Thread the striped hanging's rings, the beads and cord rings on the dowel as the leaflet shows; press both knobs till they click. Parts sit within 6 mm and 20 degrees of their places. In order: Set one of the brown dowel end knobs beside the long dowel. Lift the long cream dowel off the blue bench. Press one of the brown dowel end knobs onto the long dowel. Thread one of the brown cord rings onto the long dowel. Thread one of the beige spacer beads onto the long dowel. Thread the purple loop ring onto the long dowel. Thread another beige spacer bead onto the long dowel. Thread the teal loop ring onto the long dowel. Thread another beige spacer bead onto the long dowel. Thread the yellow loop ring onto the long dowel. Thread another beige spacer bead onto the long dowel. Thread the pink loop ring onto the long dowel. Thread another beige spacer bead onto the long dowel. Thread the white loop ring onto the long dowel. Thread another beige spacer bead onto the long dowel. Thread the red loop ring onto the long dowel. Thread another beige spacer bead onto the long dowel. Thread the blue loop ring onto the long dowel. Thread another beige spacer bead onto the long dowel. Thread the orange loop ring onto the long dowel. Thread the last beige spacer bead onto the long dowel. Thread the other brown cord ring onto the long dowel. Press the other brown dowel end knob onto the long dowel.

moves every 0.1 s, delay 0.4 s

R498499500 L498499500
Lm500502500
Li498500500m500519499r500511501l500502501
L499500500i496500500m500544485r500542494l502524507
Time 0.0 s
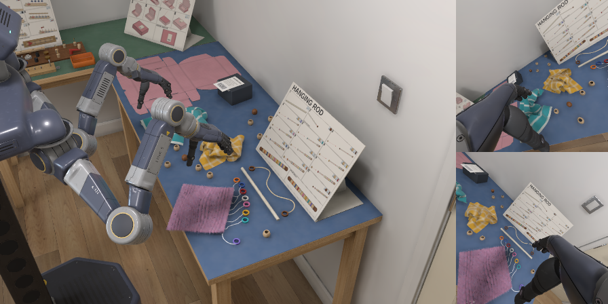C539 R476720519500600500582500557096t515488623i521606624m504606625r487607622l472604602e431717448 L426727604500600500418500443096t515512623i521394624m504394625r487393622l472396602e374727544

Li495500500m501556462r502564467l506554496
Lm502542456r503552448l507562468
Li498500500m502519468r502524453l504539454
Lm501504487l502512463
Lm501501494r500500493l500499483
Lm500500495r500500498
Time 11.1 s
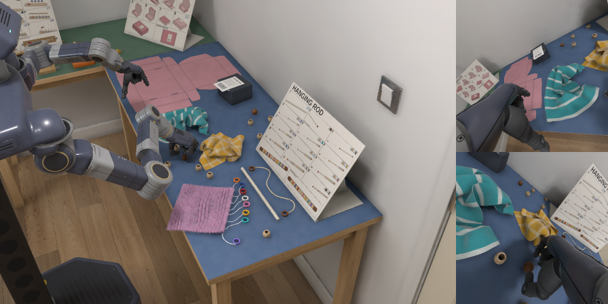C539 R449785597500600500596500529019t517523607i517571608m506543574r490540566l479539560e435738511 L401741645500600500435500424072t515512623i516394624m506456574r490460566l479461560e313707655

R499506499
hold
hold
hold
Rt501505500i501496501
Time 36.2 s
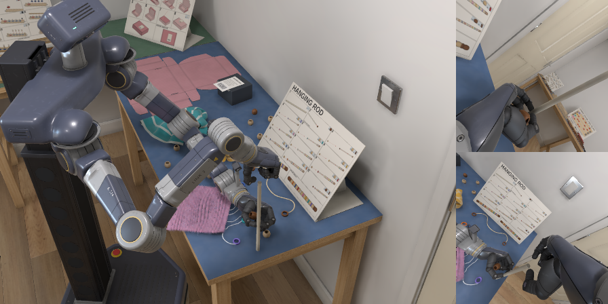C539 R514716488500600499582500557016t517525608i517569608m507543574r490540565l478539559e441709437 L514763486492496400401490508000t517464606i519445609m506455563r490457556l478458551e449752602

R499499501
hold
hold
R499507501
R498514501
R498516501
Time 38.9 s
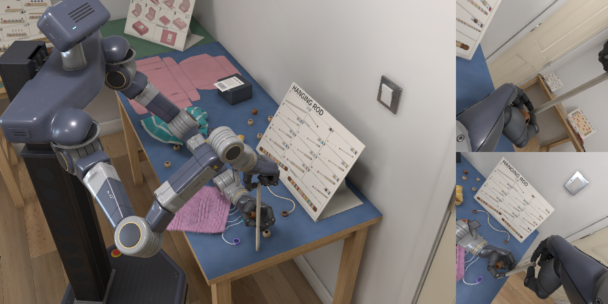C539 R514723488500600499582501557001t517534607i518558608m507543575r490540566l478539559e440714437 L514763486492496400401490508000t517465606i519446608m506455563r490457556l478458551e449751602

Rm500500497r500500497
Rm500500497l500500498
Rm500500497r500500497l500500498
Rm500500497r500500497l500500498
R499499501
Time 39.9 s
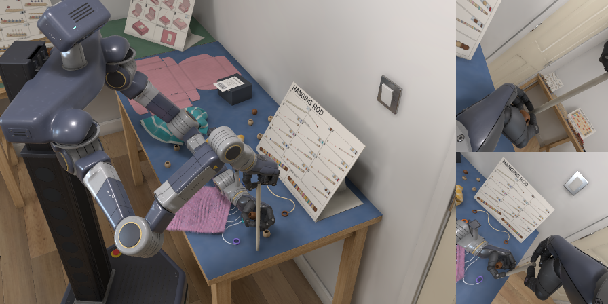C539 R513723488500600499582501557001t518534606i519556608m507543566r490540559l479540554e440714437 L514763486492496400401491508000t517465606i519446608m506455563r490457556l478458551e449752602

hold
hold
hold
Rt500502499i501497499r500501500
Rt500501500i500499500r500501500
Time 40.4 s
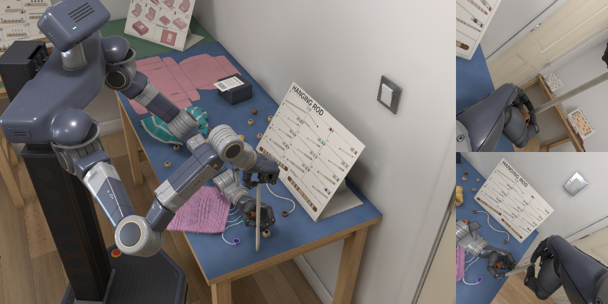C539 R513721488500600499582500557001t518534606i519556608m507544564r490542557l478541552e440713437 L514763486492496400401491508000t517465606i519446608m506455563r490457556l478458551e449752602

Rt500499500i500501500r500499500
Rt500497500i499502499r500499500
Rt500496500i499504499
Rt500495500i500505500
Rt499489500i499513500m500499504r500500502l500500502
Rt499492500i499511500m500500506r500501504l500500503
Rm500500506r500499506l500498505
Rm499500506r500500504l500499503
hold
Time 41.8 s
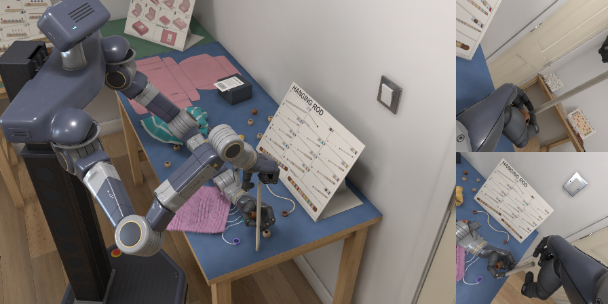C539 R513721488500600499582501557020t517522606i517571608m506543574r490541564l478540558e440713437 L514763486492496400401491508000t517465606i519446608m506455563r490457556l478458551e449751602

R498484500
R497480496
R496477493e501485497
R495476490e499482495
R494477488
R495482490
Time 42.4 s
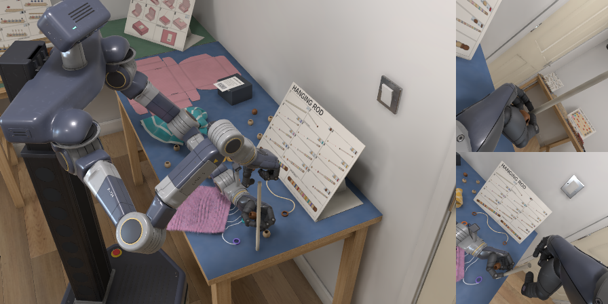C539 R513716487500600499582501557020t517522606i517571608m506543574r490541566l479539559e441709437 L514763486492496400401491508000t517465606i519446608m506455563r490457556l478458551e449751602

R496488494
hold
R499498501
hold
hold
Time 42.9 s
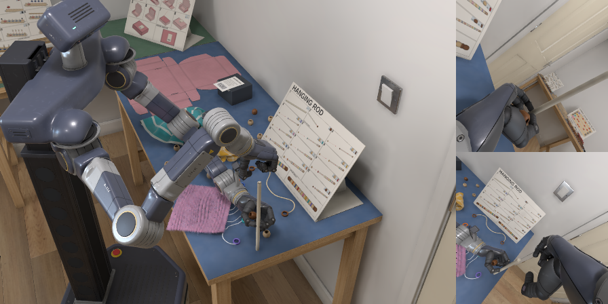C539 R511705482500600499582500557020t517522606i517571608m506543574r490541566l479539559e441702435 L514763486492496400401491508000t517465606i519446608m506455563r490457556l478458551e449752602

L499496501
L498490501
L499486503
L500487506
L501490511
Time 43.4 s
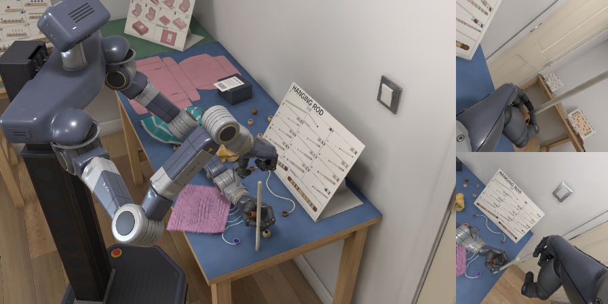C539 R511704481500600499582500557020t517522606i517571608m506543574r490541566l479539559e441702435 L514763486492497400401490508000t517465606i519446608m506455563r490457556l478458551e449752602

L501493517
L503496523500501500500
L504498527
L504499528
L503499528500502500500
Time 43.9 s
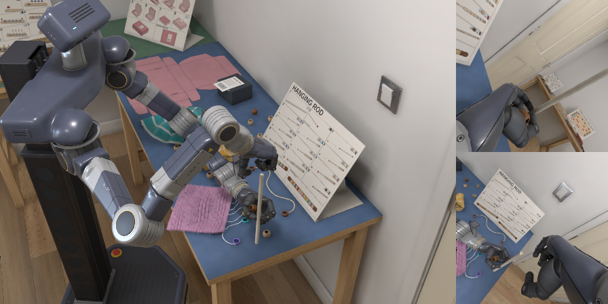C539 R511704481500600499582500557020t517522606i517571608m506543574r490541566l479539559e441702435 L514757490492496400401490508000t517465606i519446608m506455563r490457556l478458551e450750607

L503499528
L504499528
L504499527500501499500
L503499527500502500500
L503499528
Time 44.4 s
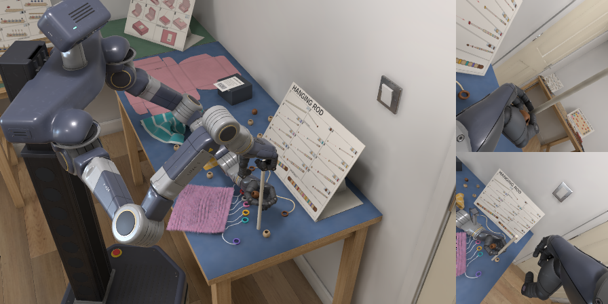C539 R511704481500600499582501557020t517522606i517571608m506543574r490541566l479539559e441702435 L516757505490497401401490510000t517465606i519446608m506455563r490457556l478458551e452744621

L503499528
L503499527500502499500
L504499527
L504499528
L503499527500501500500t501488495i504515488
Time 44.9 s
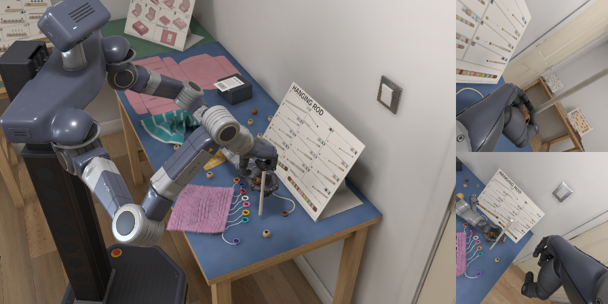C539 R511704481500600499582501557020t517522606i517571608m506543574r490541566l479539559e441702435 L518757520489497401401490512000t517465606i519446608m506455563r490457556l478458551e452737632

L503500524
L503502520500501500500
L501505513
L500507508
L499508503502501500500
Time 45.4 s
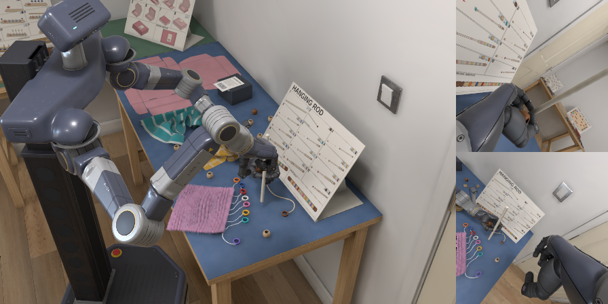C539 R511704481500600499582501557020t517522606i517571608m506543574r490541566l479539559e441702435 L520757534487497401401490514000t517465606i519446608m506455563r490457556l478458551e451730641

L500508501505500499500
L500505500509500498500
L499503501513500498500
L499502502517500497500
L499502502519500497500
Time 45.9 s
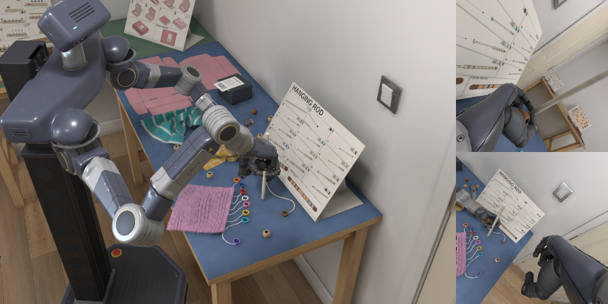C539 R511704481500600499582501557020t517522606i517571608m506543574r490541566l479539559e441702435 L521761538486500401401490514000t516465606i519446608m506455563r490457556l478458551e452729642

L499503502519500497500
L499504502518500497500
L499505502518500497500
L499505502517500497500
L499503502513501498500
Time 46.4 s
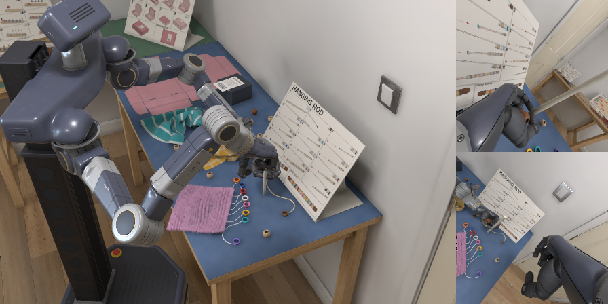C539 R511704481500600499582501557020t517522606i517571608m506543574r490541566l479539559e441702435 L521764539486531406401491511000t516465606i519446608m506455563r490457556l478458551e456715644

L500502502508500498500
L499501501504500499500
hold
hold
hold
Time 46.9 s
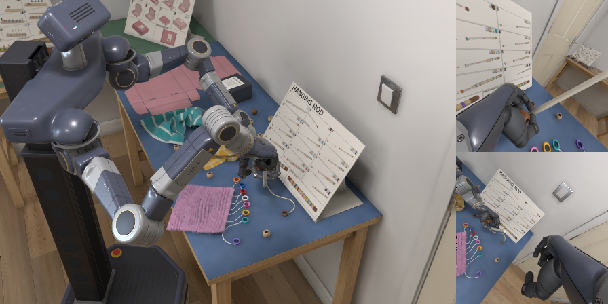C539 R511704481500600499582501557020t517522606i517571608m506543574r490541566l479539559e441702435 L521767541488555417401492509000t516465606i519446608m506455563r490457556l478458551e462701642

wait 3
L500503502507497499500
L501506503514494498500
L501507503516493498500
L500508504515492499500e512474478
L499509504515491499500e512477476
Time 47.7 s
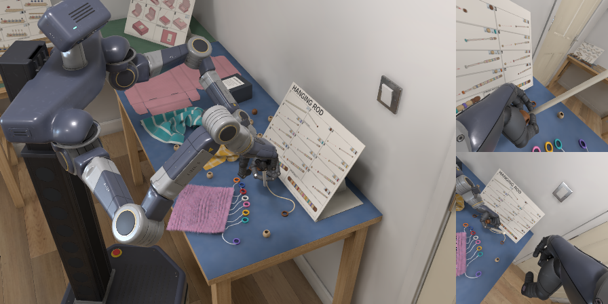C539 R511704482500600499582501557020t517522606i517571608m506543574r490541566l479539559e441702435 L522768541490559420401492507000t516465606i519446608m506455563r490457556l478458551e463699641

L500509505515491500500e511483475
L499510505515491500500e510489475
L498511505515490501500e509495476
L498510505515490501500e508500478
L498511505515490502500e507506480
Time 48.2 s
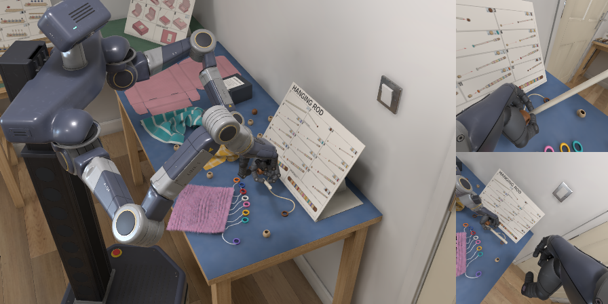C539 R511704481500600499582501557020t517522606i517571608m506543574r490541566l479539559e441702435 L523774544501580439401494489000t516465606i519446608m506455563r490457556l478458551e469688630

L497512505515491503500e507510479
L497513505515491503500
L498512505514492503500
L497511505513492503500e505509476
L498508504510494502500e503513485
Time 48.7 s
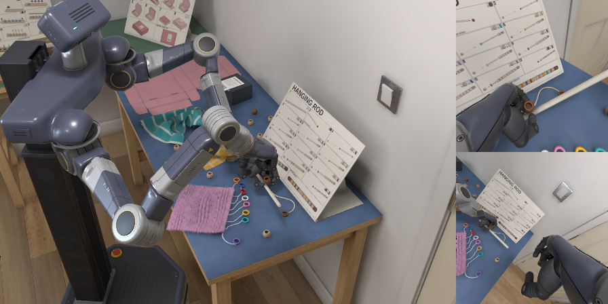C539 R511704481500600499582501557020t517522606i517571608m506543574r490541566l479539559e441702435 L522781547507593465405496470000t516465606i519446608m506455563r490457556l478458551e473689619

L498505502506497502500e502513492
L498502502503498501500
hold
hold
hold
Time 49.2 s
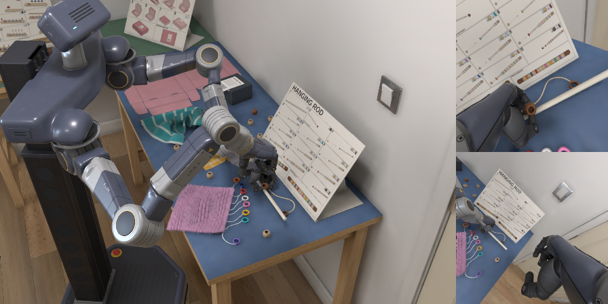C539 R511704481500600499582501557020t517522606i517571608m506543574r490541566l479539559e441702435 L522786550505599485409498458000t516465606i519446608m506455563r490457556l478458551e475693610

hold
L497499495501499500500
L495498489502497500500
L494498487502496500500
L494498487502497500500
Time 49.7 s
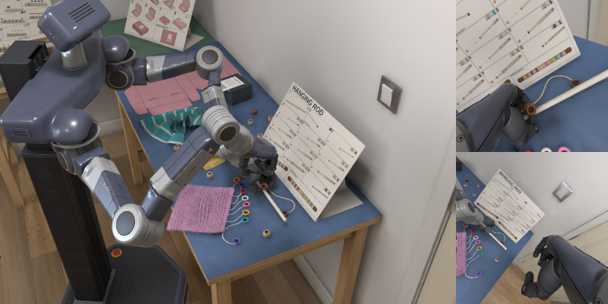C539 R511704481500600499582501557020t517522606i517571608m506543574r490541566l479539559e441702435 L521787550505599486410498457000t516465606i519446608m506455563r490457556l478458551e475694610

L494499488503497501500
L496499489504497502500
L497500491506498502500
L498501494507499503500e499501479
L498501496506500503500
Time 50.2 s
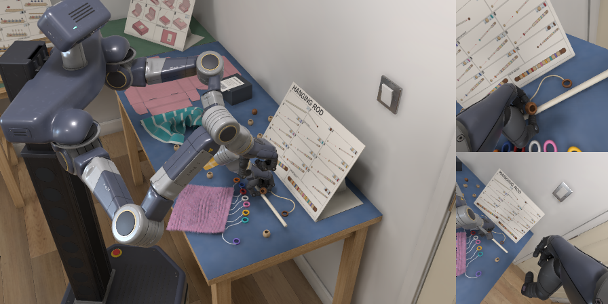C539 R511704481500600499582501557020t517522606i517571608m506543574r490541566l479539559e441702435 L519786544504599491412500452000t516465606i519446608m506455563r490457556l478458551e476695601

L499500498504500502500
hold
hold
hold
hold
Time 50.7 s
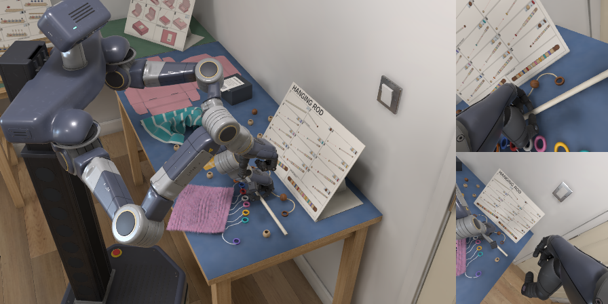C539 R511704481500600499582501557020t517522606i517571608m506543574r490541566l479539559e441702435 L518787540499600501413500450000t516465606i519446608m506455563r490457556l478458551e476696592

hold
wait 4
R505516513500498500500 L500490501
R510532525500496500500 L501481502499501500500
R513538531500495500500 L504478506496501499500
R513538531500495500500 L508478510493501498500
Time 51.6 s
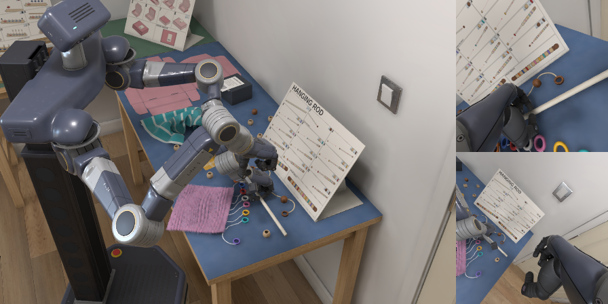C539 R511704481500600499582501557020t517522606i517571608m506543574r490541566l479539559e441702435 L518787541499600502413500450000t516465606i519446608m506455563r490457556l478458551e476696592

R512538531500495500500e508519513 L512477515489503498500e500484534
R512537530500495499500e508517513 L516477518485504498500e498484543
R512537530500495499500e508517515 L518478520483504497500
R512538530501495499500 L519479521482504497500
R513538530501495500500 L520479522482504497500
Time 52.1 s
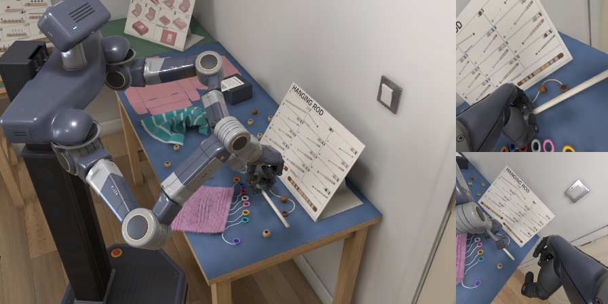C539 R517722494499600499578501563020t517522606i517571608m506543574r490541566l479539559e445713442 L521777543501600494412498452000t516465606i519446608m506455563r490457556l478458551e476689603

R513538530500495500500 L520478521482504496500
R512538529500495499500 L520479521482504496500e484504539
R512538529500495499500 L519480521482504497500e483505535
R512538529500495499500 L518480520483504497500e483508531
R512538529500495499500 L515481518483504497500e483512528
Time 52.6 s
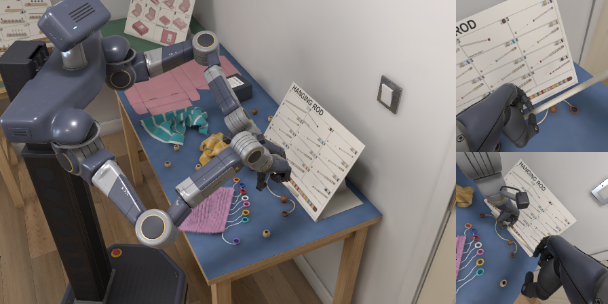C539 R524743511499600500571501570020t517522606i517571608m506543574r490541566l479539559e450722451 L532765553505593463409490461000t516465606i519446608m506455563r490457556l478458551e469686629

R512537529501495500500 L507486515482504496500e484516524
R512537528501495500500e511507527 L497492512482504496500
R511536527500496499500e510504528 L484498508483504497500
R511531524500496499500 L476500505482504497500
R507524518 L472503503482505496500
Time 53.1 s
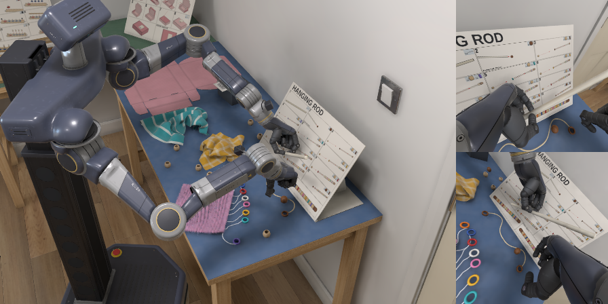C539 R531764527499600499564501577020t517522606i517571608m506543574r490541566l479539559e455728464 L541754562507575435405485473000t516465606i519446608m506455563r490457556l478458551e460691645

R504514511501498499500 L471504503483504496500
R501506505 L471504501483504497500
R500501501500500499500 L472503500483505497500
L472503501483505496500
L472504501483505496500
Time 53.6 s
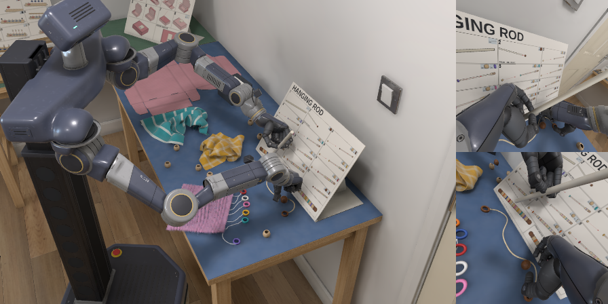C539 R537781540499600500558501581020t517522606i517571608m506543574r490541566l479539559e458730477 L531753565506549413402485485000t516465606i519446608m506455563r490457556l478458551e443712658

L473504501483504496500
L476504501485504497500e466538471
L481503500489504498500e479523479
L488501500493503498500e488513485
L493500499496501499500e495506492
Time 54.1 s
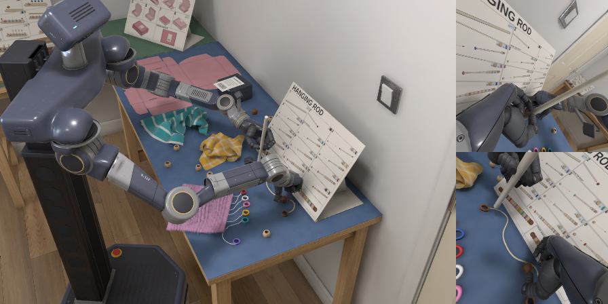C539 R537782541500600500558500582020t517522606i517571608m506543574r490541566l479539559e458730477 L516754566501519402401488497000t516465606i519446608m506455563r490457556l478458551e417748647

hold
hold
hold
hold
hold
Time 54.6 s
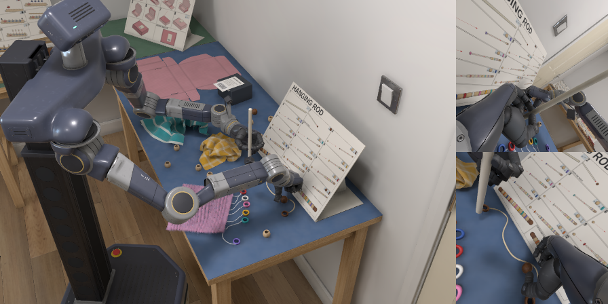C539 R537782540500600500558500582020t517522606i517571608m506543574r490541566l479539559e458730477 L509755566498503400400492502000t516465606i519446608m506455563r490457556l478458551e410756640

hold
R499499499
R499499498
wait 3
R499507499
R500514498
R500515498 L499500499
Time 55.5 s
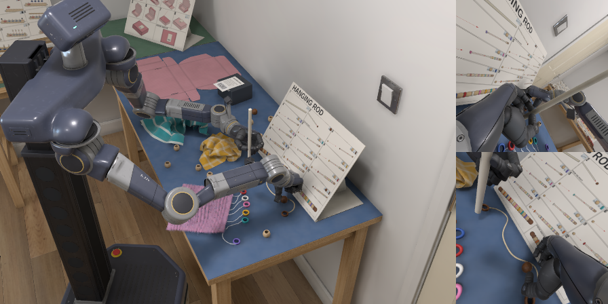C539 R538782540500600500558500582020t517522606i517571608m506543574r490541566l479539559e458730477 L509755566497503400400492502000t516465606i519446608m506455563r490457556l478458551e410755641

R500512498
R499508499
R499504500
R499502499
hold
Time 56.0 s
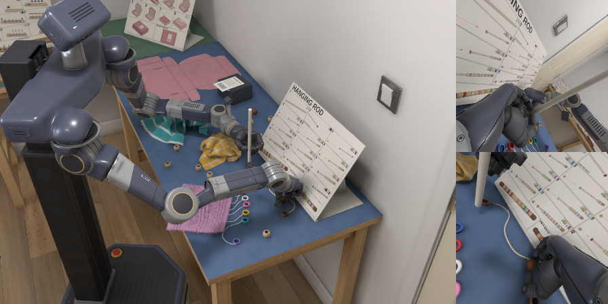C539 R538788539500600500558500582020t517522606i517571608m506543574r490541566l479539559e458732479 L509755566497503400400492502000t516465606i519446608m506455563r490457556l478458551e410755640

hold
hold
Rt500504500i500496500
Ri500495500
Rt500504500i500495500
Rt501503500i501495500
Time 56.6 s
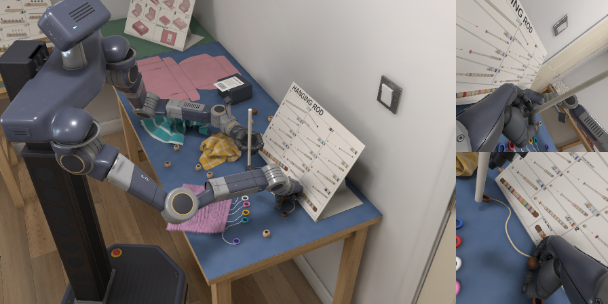C539 R538790539500600500558500582020t517522606i517571608m506543574r490541566l479539559e458732479 L509755566497503400400492502000t516465606i519446608m506455563r490457556l478458551e410755640

Ri501495500
Rt501502500i501495500
Rt499500500i500499500
Rt500502499i500497498r500500499
Rt500504499i501495498m500500497r500500497l500500497
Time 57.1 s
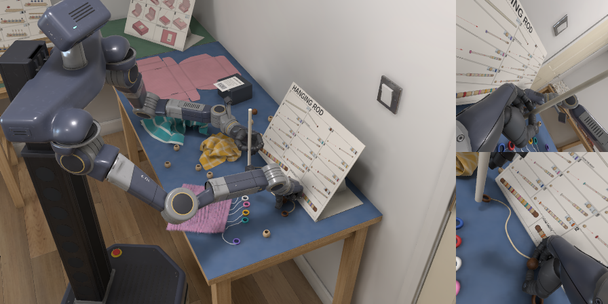C539 R538790539500600500558500582011t518527606i518564608m506543574r490541566l479539559e458732479 L509755566497503400400492502000t516465606i519446608m506455563r490457556l478458551e410755640

Rl501500497
Rm500500497r500500497
Rt500504499i500495498m500500497r500500497l501501498
Rm500500497l500500498
R498498500m500500497r500500497l500500498
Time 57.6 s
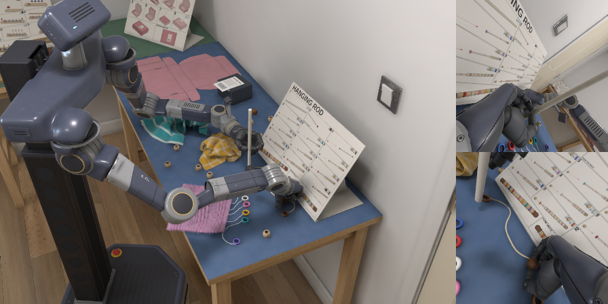C539 R538790539500600500558500582009t518529606i518563608m506543572r490541564l479539557e458732479 L509755566497503400400492502000t516465606i519446608m506455563r490457556l478458551e410755640

R498492499i501494498m500500497r500500497l500500498
R497485497
R496481496m500501498r499501498l500501499
R495481495
R495484495
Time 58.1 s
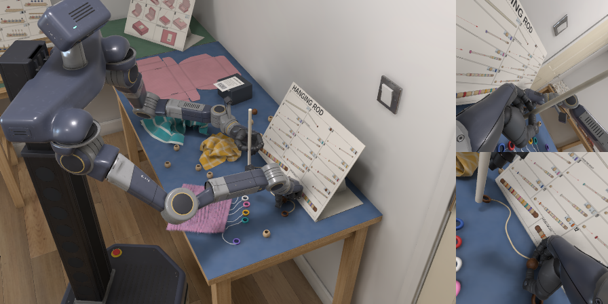C539 R538789539500600500558500582009t518529607i518563608m506544567r490540560l479539554e457732479 L509755566497503400400492502000t516465606i519446608m506455563r490457556l478458551e410755640

R497489496m500500499r500501499l500501499
R498494499e502496498
Re502496499
hold
hold
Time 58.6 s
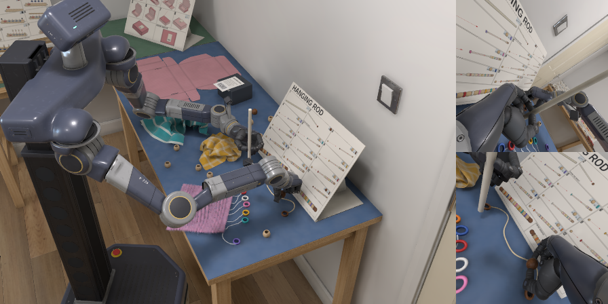C539 R536780537500600500558500582009t518529607i518563608m506544565r490541558l478541553e457731474 L509755566497503400400492502000t516465606i519446608m506455563r490457556l478458551e410755640

R493482487501501500500
R487465476501503500500 L499499499
R485458471500503500500 L498499495
R485459471500503500500e493489473 L498499489
R486458471500503500500 L499500478
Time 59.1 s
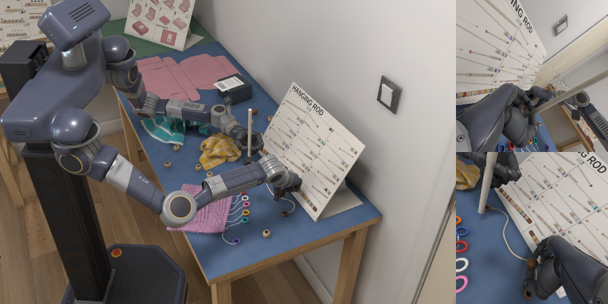C539 R535777536500600500558500581009t518529607i518563608m506544565r490542558l478541552e457730471 L510755566497503400400492502000t516465606i519446608m506455563r490457556l478458551e410756640

R486459472500503501500 L501500466499501500500
R486459472500502501500 L501500457e519504487
R486459471500502500500 L500501452499501500500e521503486
R485458471500503500500 L500501449e523503483
R485458472500503501500 L500501449499500500500e524503480
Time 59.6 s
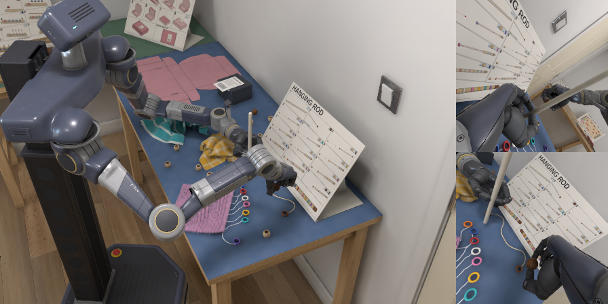C539 R528755520500600501563499578009t518529607i518563608m506544565r490542558l478541552e452725456 L510755557497502400400492503000t516465606i519446608m506455563r490457556l478458551e413757638

R485459473500503501500 L501501450498500500500e525502478
R486459473 L501501450498500500500
R486459472500502500500 L501500449499500500500
R486459473500503500500 L501500449499500500500
R486461474500503501500e494477487 L501501450499500500500
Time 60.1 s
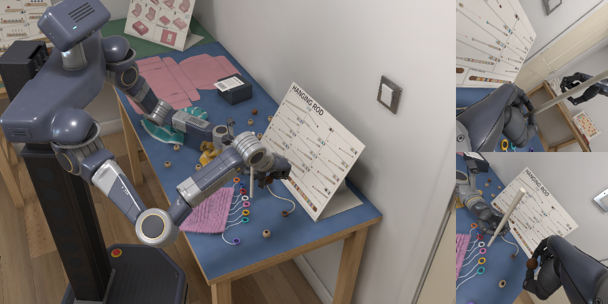C539 R521733504500600501567499574009t518529607i518563608m506544565r490542558l478541552e448717446 L511756529495500400400492505000t516465606i519446608m506455563r490457556l478458551e425758629

R488465477499502501500 L501501451499500500500
R491474483499502500500 L501501453499500500500
R494483490 L501502457499500500500
R496492496 L501505467499500500500
L501507479
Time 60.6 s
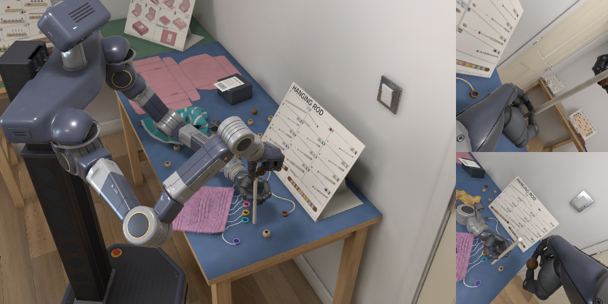C539 R514712490500600501570500571009t518529607i518563608m506544565r490542558l478541552e444706439 L512756501493498400401492507000t516465606i519446608m506455563r490457556l478458551e436759611

L500507491
R499499502 L499505498
L499503501
hold
L500499502
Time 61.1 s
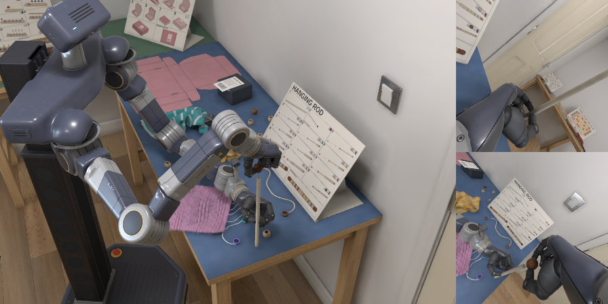C539 R513708486500600500571500570009t518529607i518563608m506544565r490542558l478541552e444704438 L513760485492497400401492508000t516465606i519446608m506455563r490457556l478458551e437760594

hold
hold
hold
hold
hold
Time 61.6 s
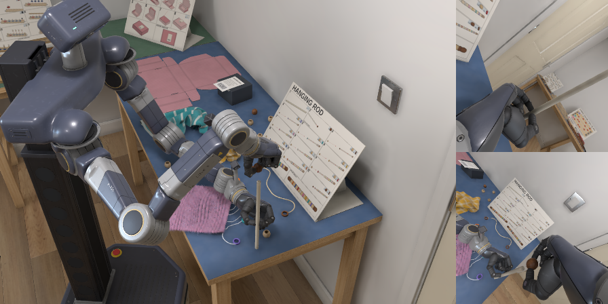C539 R513707486500600500571500570009t518529607i518563608m506544565r490542558l478541552e444704438 L513761486492497400401492508000t516465606i519446608m506455563r490457556l478458551e436760594

R499499503 L499498502
hold
Le503498501
L499499501
hold
R499501501
R499508502 L500503501499500499500
R500514502 L501507501498500499500
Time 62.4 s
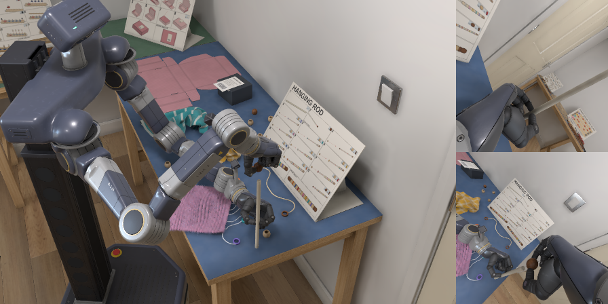C539 R513707487500600500571500570009t518529607i518563608m506544565r490542558l478541552e444704438 L513760486492497400401492508000t516465606i519446608m506455563r490457556l478458551e437760594

R500513502500500501500 L499507501
R499509501 L499504501
hold
hold
hold
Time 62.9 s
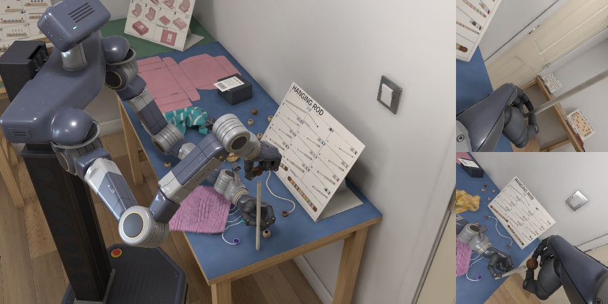C539 R513712487500600500571500570009t518529607i518563608m506544565r490542558l478541552e443707438 L514763486492495400401493508000t516465606i519446608m506455563r490457556l478458551e435761592

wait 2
R500503502
R501507502
R501508501
R500506501
R500504501
